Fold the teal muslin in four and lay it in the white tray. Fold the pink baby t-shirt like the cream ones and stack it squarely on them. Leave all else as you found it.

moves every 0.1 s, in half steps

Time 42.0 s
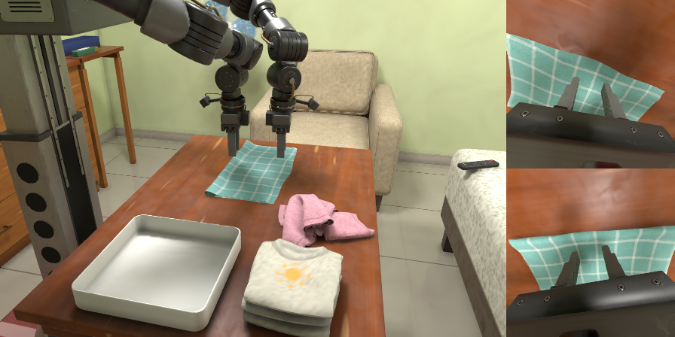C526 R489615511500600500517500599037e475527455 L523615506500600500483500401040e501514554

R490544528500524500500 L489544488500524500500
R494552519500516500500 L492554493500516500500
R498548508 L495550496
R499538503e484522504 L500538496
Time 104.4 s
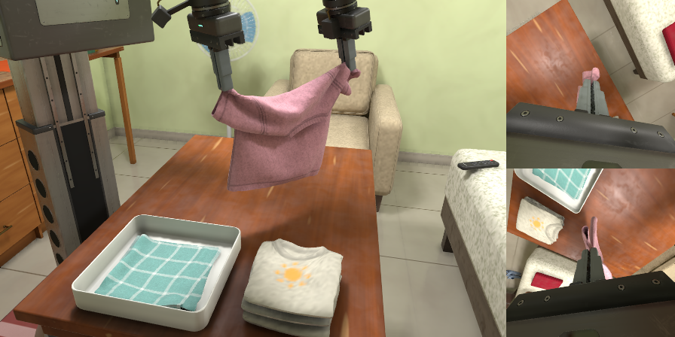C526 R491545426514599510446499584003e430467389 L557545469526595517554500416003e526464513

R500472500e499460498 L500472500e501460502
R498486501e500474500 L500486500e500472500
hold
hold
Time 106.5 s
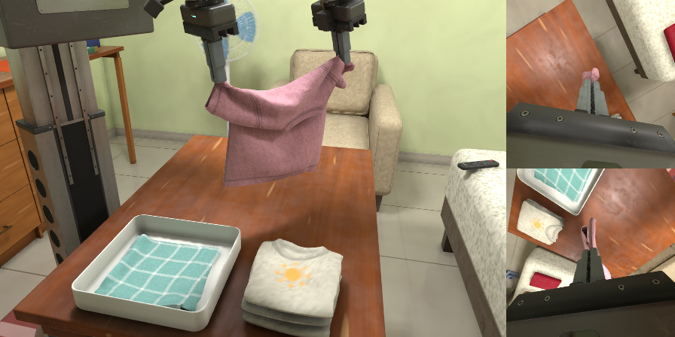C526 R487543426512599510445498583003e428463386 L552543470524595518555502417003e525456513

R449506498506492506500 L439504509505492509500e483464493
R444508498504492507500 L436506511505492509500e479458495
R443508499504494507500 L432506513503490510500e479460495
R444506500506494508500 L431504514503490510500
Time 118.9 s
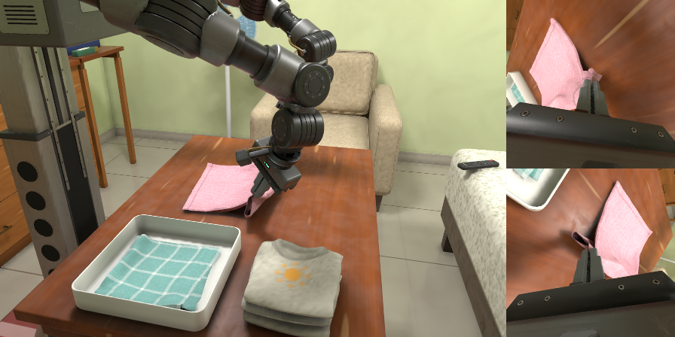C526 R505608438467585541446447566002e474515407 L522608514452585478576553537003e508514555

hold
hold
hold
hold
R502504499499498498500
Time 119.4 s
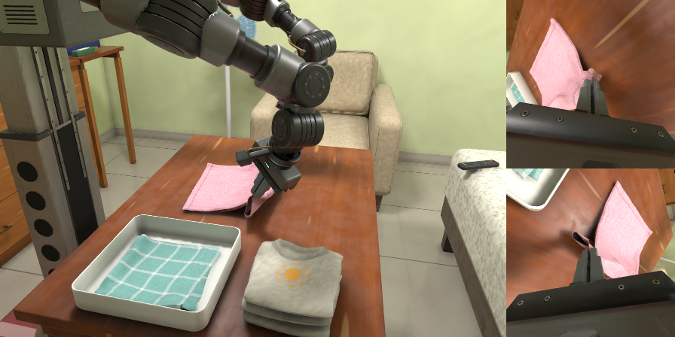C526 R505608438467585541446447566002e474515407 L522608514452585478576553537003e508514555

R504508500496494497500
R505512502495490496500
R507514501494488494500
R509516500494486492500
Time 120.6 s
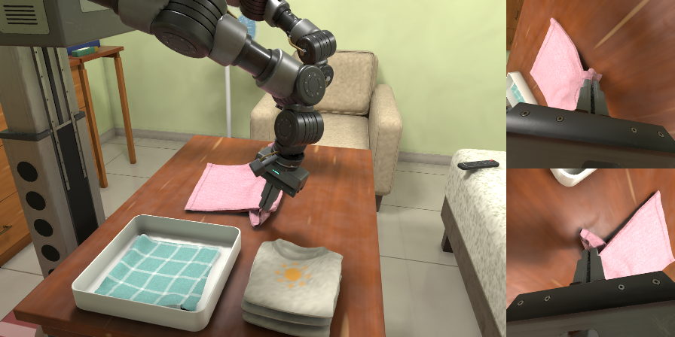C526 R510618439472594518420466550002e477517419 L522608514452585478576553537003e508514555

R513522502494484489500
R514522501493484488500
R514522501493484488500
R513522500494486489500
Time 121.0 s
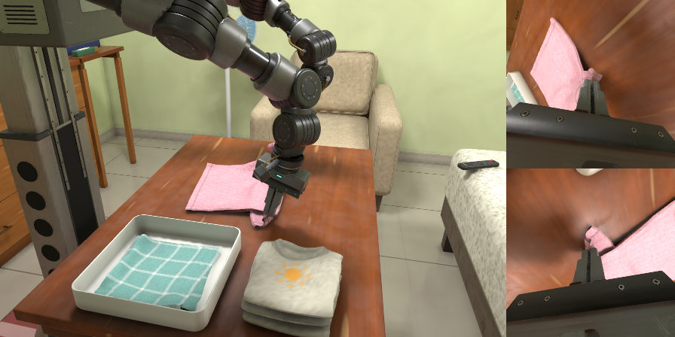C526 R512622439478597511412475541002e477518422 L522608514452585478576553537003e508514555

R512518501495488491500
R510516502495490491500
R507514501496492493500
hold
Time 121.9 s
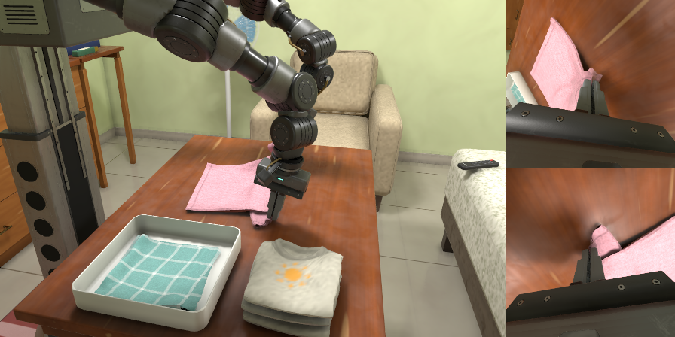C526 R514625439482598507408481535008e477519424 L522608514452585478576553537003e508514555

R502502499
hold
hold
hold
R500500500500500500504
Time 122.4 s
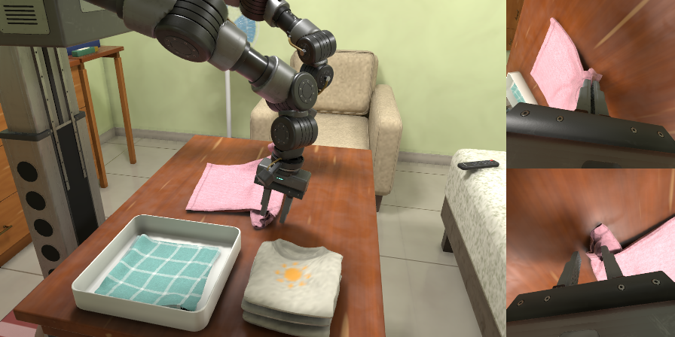C526 R514624439482598507408481535036e477519424 L522608514452585478576553537003e508514555

R502494499
R504486500
R505476497
R504468495
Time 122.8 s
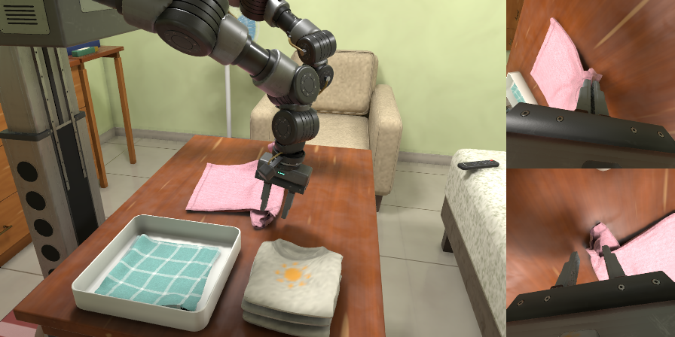C526 R515620439482598507408481535040e478516422 L522608515452585478576553537003e508514555

R499464494498492496500
R492464493499484494500
R483468493498480492500
R475478495498478492500
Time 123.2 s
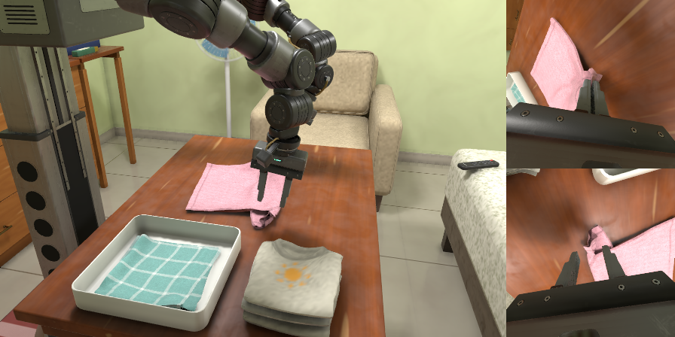C526 R512613438487599504404486524040e478508413 L522608514452585478576553537003e508514555

R471490497497476490500
R472498499500476491500
R477504499501480493500
R484508499500486496500
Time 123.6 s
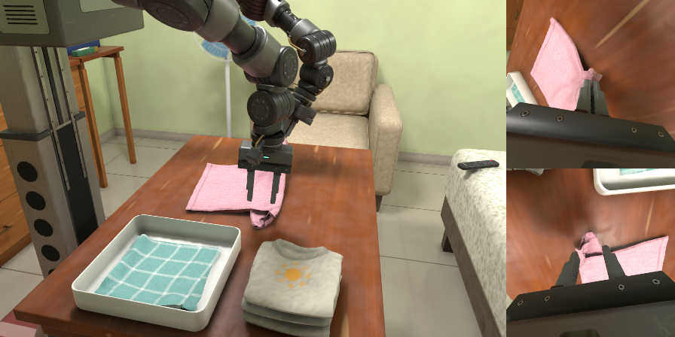C526 R507612437492600501401492509040e477504406 L522608514452585478576553537003e508514555

R491508500501492497500
hold
hold
hold
R498508501499496498497
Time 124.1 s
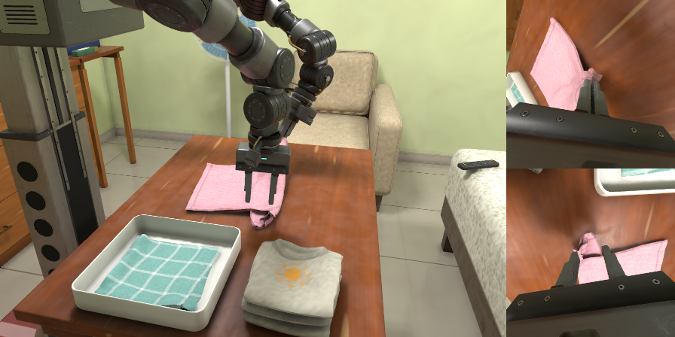C526 R506613437493600501400493506040e476504405 L522608514452585478576553537003e508514555

R496514502498492496495
R493524504498490496500
R493530504499488494497
R493534504501486493500e489524488
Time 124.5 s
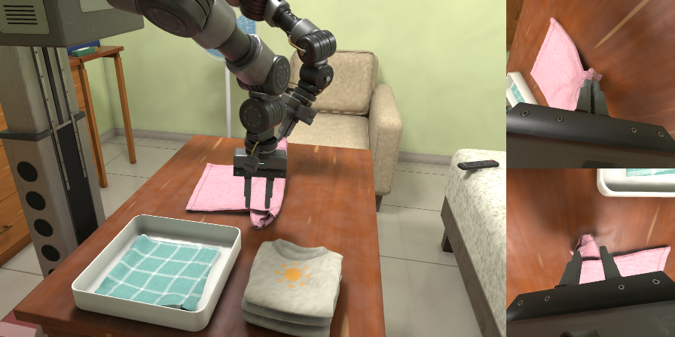C526 R505617438496600500400496499032e476507406 L522608515452585478576553537003e508514555

R494534501499488494500e485532485
R496534500500492496500
R498534501
R500528500499498498500
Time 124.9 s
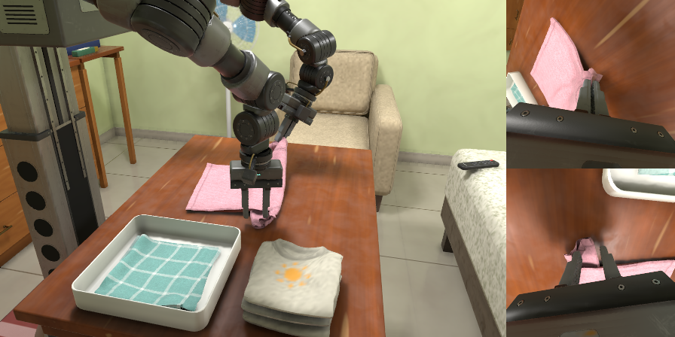C526 R504624438499600500400499493032e474514405 L522608514452585478576553537003e508514555

R500520500
hold
hold
R500502500
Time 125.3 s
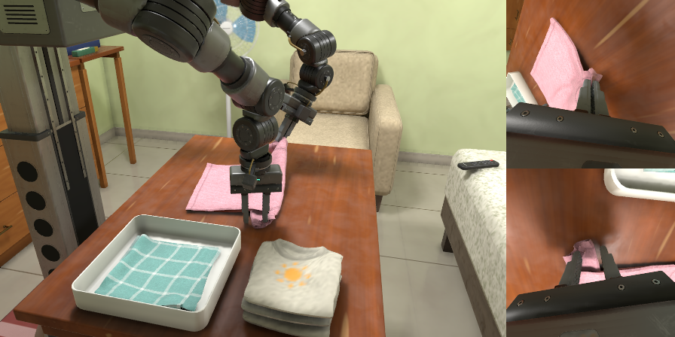C526 R504626438500600500400500492032e474516406 L522608515452585478576553537003e508514555

hold
hold
R500504500
R500506500
R500508500
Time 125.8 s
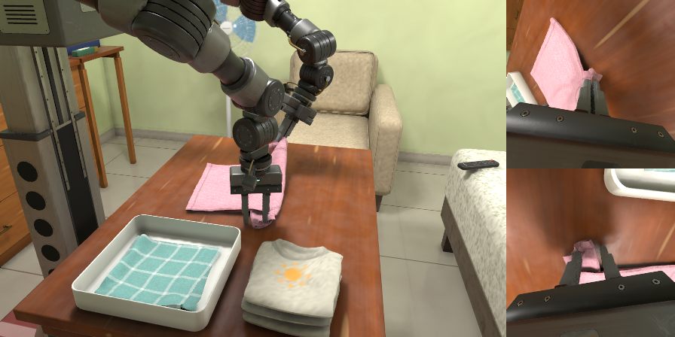C526 R504626438500600500400500493032e474516406 L522608514452585478576553537003e508514555

R500508500
R500508500
hold
hold
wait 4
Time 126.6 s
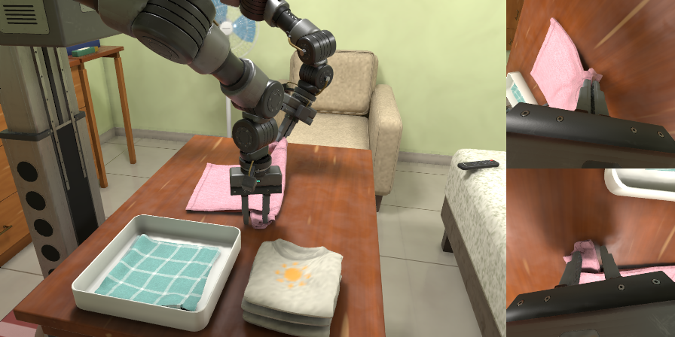C526 R504627438500600499400500493032e474516406 L522608515452585478576553537003e508514555

R500508500500500500495
R502506499
R503506501501500502493
R503506501
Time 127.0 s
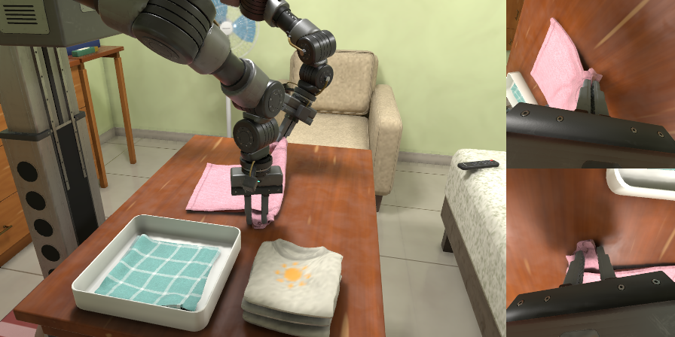C526 R505627438500600500400500493023e474517406 L522608515452585478576553537003e508514555

R503506501501500502495
R504508500500500500500
R503508501500500500495
R504506500
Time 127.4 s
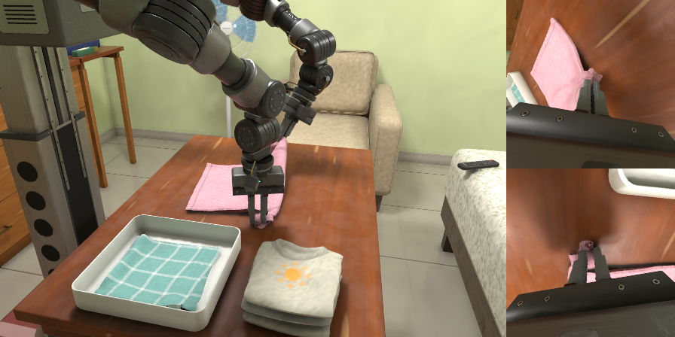C526 R505627438500600500400500493013e474517406 L522608515452585478576553537003e508514555

R503506501498500501493
R504506500498500501493
hold
R503508501
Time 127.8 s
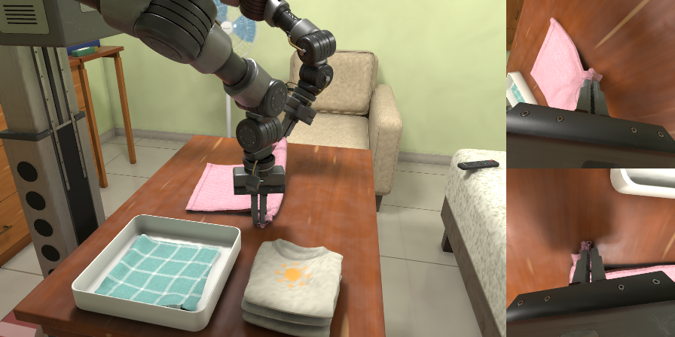C526 R506627438500600499400500493005e474517407 L522608515452585478576553537003e508514555

R504508500
R504506500
R504506500
hold
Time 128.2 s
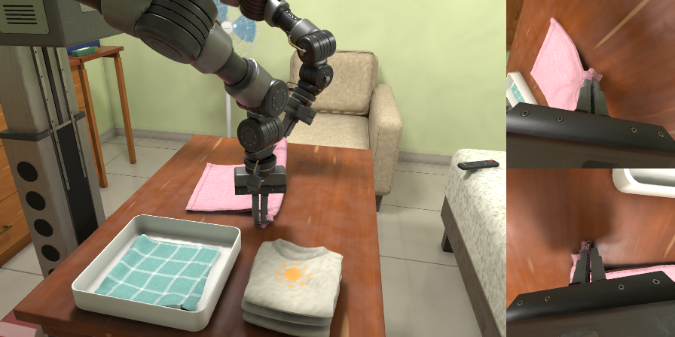C526 R507627439500600499400500493005e474517408 L522608515452585478576553537003e508514555

hold
R502508499
hold
R500506500
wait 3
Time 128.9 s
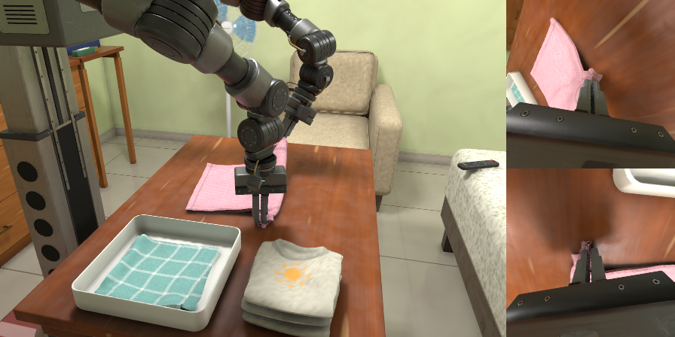C526 R507627439500600499400500493005e474517408 L522608515452585478576553537003e508514555

R499498498501502502500 L500500500500502500500
R498488496502504504500 L500496500499504498500
R496476493503506505500 L502494499498506496500
R494466494503508505500 L500490500498508496500
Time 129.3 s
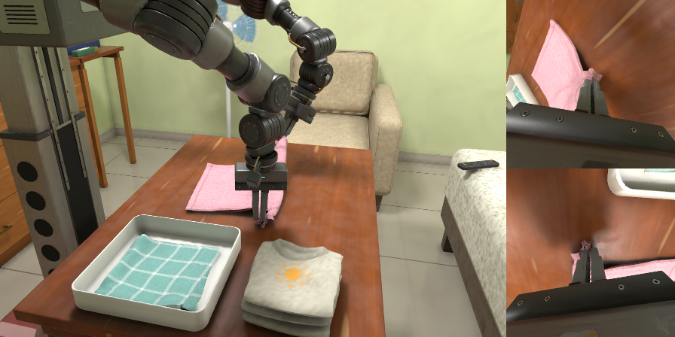C526 R506623438497600501400497496004e474515406 L522607514453585478579552533003e508513556

R492458493504510507500 L498488501500510496500
R489454492504512507500 L496484502500510496500
R490454494505512509500 L496482502498510496500
R488454495505510509500 L495482503497512495500
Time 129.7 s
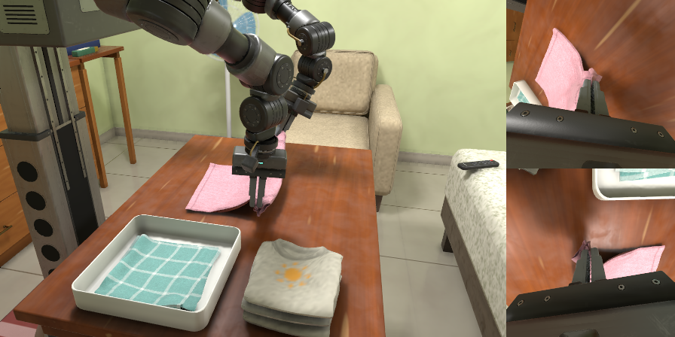C526 R504613436492600504400492504004e474509401 L521603515454587481583549527003e509510559

R486454499506510508500 L490478503495514496500
R483454498507510510500 L487476505495514496500
R480454501507508510500 L483472507494512494500
R480456501507508510500e490460473 L483470507494514494500
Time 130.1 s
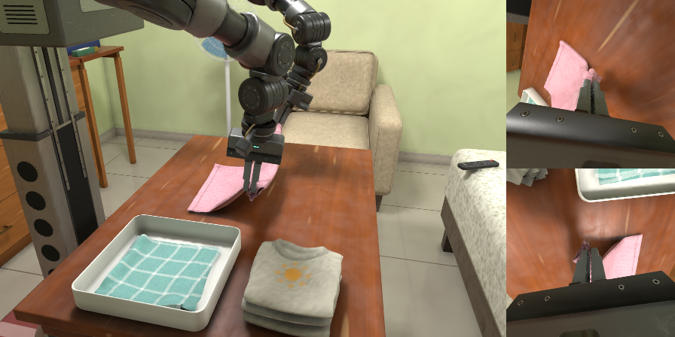C526 R500603436486599510402486510004e472503395 L518597516456588483587546517003e510505565

R480456504509508509500 L480468509493514495500
R477458503509506509500 L477466508493514495500
R475456504509506509500 L477466508493514495500
R473458505509506509500 L473466510494514497500
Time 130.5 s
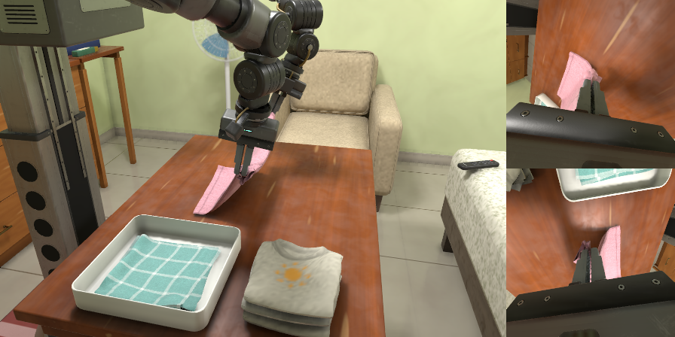C526 R495593437481597517403479514004e470497389 L513590518458589483590543505003e511499573

R472460506509504509500 L471466509494514497500e502462533
R470462507508502507500 L471468509495512498500e497468533
R468462508508502507500 L469468510495512498500e497474533
R468462508508502507500 L467468511493510499500e496474536
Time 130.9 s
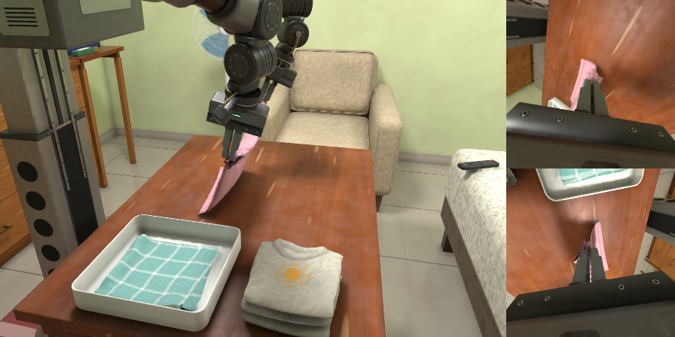C526 R489584438477595523405473515004e466494383 L507583519459589483591541495003e510494580

R466462509506502506500 L467468511495510498500
R464466508506500506500 L464470510495510498500
R464468508506500506500 L463468511495510498500
R464468508507500505500 L463468511496508500500
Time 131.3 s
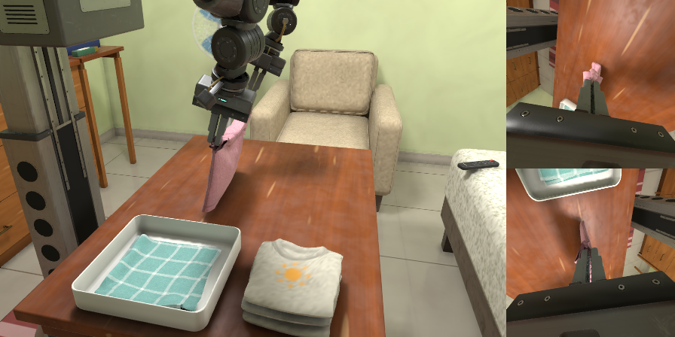C526 R482577440474593527406469514004e463490379 L499575522459589482591539488003e509490587

R464468508505498504500 L463472511496508502500
R462468509505498504500 L463470511496508500500
R462468509506498506500 L463470511496508500500
R460470510 L463472511498508501500
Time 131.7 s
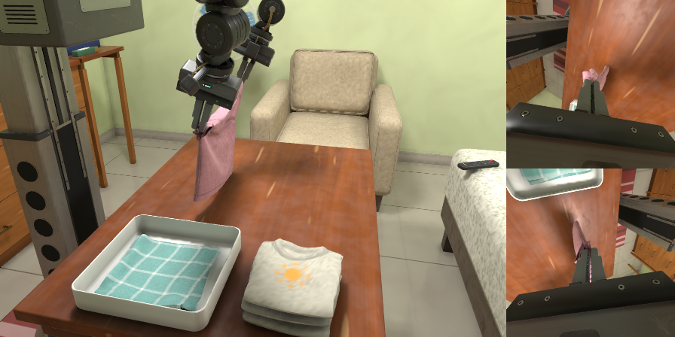C526 R474569442471591530407466512004e460488375 L492569524458589482590539482003e508487593

R462470509505500504500 L460472510498508501500
R459470508e483476484 L459472508497508499500
R459472508503498505500e488474486 L460472510498506501500
R460472510 L460472510498506501500
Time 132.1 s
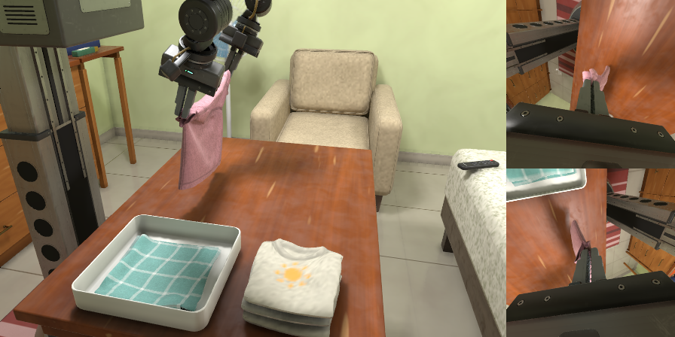C526 R465563444468589531408463510004e457485371 L483563526457589483589538477003e506484596

R461474512502500504500 L460474510498506501500
R460474510502500504500 L460474510498506501500
R459474508 L459474508499506503500e494472510
R459474508501498502500 L459474508501506502500
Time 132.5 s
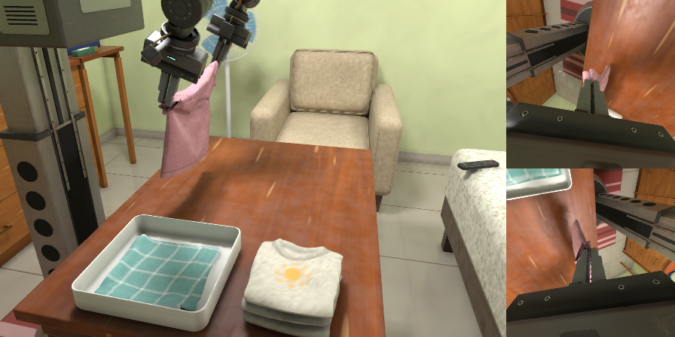C526 R457557446467589532408462510004e454482369 L475557528456588484588539473003e505481599

R461476507 L461478507501506502500
R465480507501500502500 L465480507
R474484507 L472484508498504501500
R480488506 L480488506
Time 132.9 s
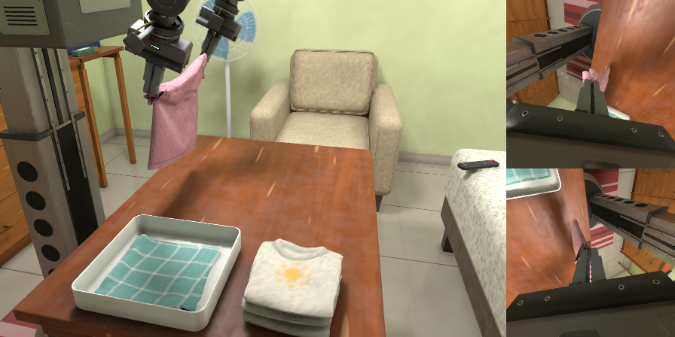C526 R450552447466588532408461510004e452480368 L468552530456588485587539470003e504478600

R488494504 L490496503501502502500
R496500500501498502500 L496500500501502502500
hold
R500504500501500502500
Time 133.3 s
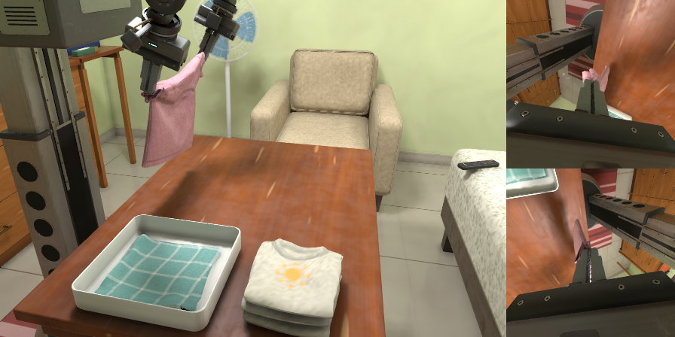C526 R449552447465588532408461509004e452480368 L467552530455588486587540470003e504477600

hold
R500502500
hold
hold
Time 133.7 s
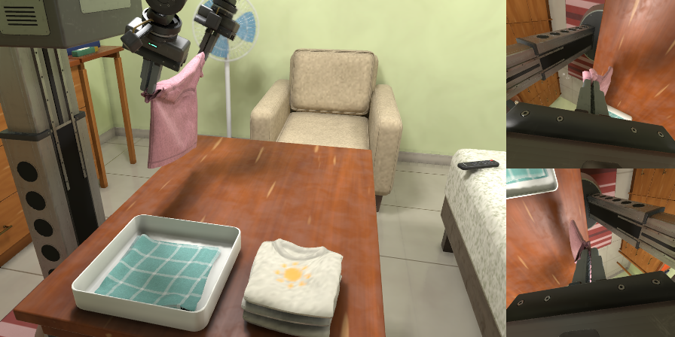C526 R449552447465588533409460509004e452480367 L467552530455588486587540470003e504477600

hold
hold
hold
hold
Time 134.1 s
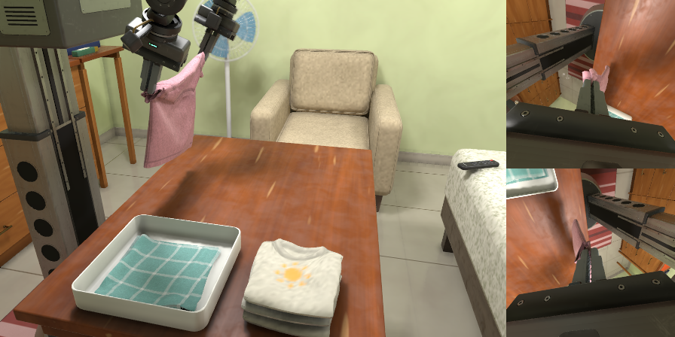C526 R449552447465588533409460509004e452480367 L467552530455588486587540470003e504477600

hold
hold
hold
hold
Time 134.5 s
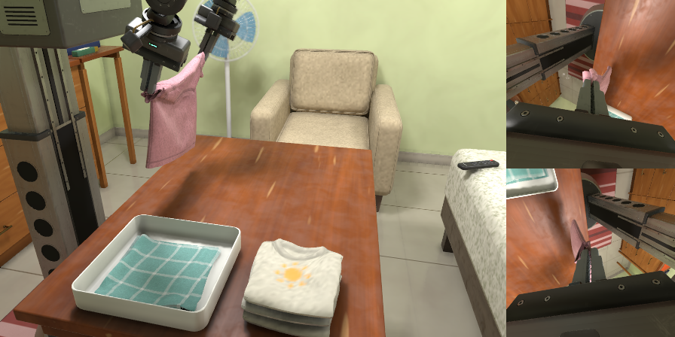C526 R449552447465588533409460509004e452480367 L467552530455588486587540470003e504477600

hold
hold
hold
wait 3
R498512501 L500512500499500498500
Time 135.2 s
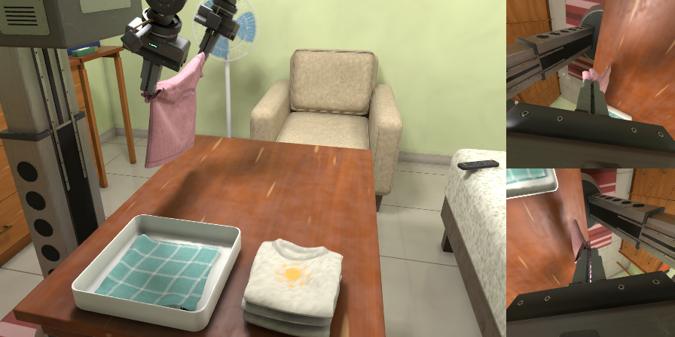C526 R449552447465588533409460509004e452480367 L467552530455588486587540470003e504477600

R499524503497500499500 L500524500501500497500
R502536504 L502536499
R505542502497502499500 L507542496501500497500
R511548499496502497500e510516510 L514550497503500496500
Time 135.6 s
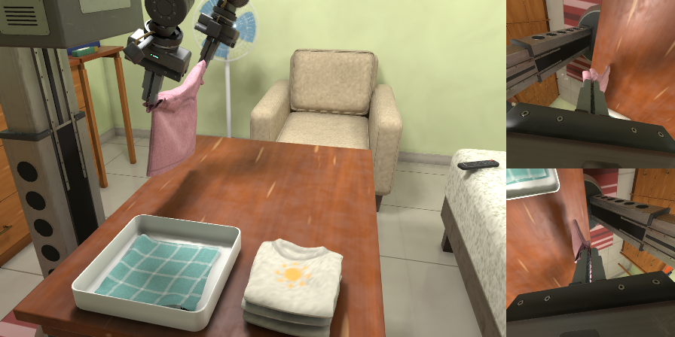C526 R449557448465588531409461510004e454484369 L467557529456589486587539470003e506482598

R520550496496502497500e511514512 L522552495502500495500
R530548493496502497500 L530548493502500495500
R537546494495502498500 L536544492503500496500
R541542492494500497500 L540540490503500496500
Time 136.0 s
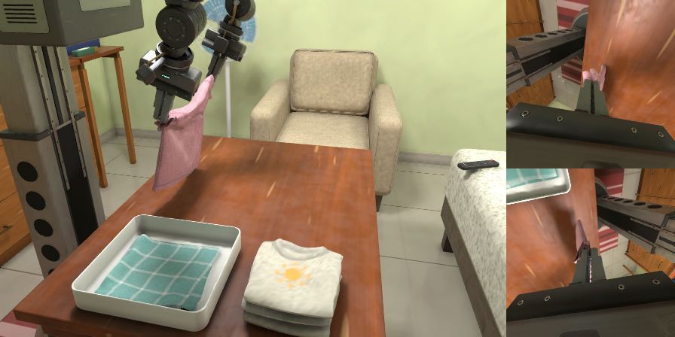C526 R455568447467590529408462512004e457489372 L473568528459590488588537471003e507487595

R541540492495500496500 L540540490502498495500
R540540490 L540540490503498494500
R540540490495502496500 L540540490503500494500
R541540492495502496500 L542540489502500495500
